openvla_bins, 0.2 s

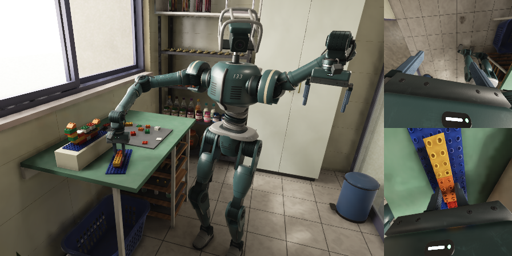R -384 138 1320, -4 93 37, -100 0 -9, 30. L 454 -80 860, -4 93 37, -83 -24 51, 110. Base. Camera 679, 4 -93 -37

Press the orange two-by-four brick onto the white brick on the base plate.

128 122 124 127 128 128 47 128 128 128 128 128 128 255 128 128 128
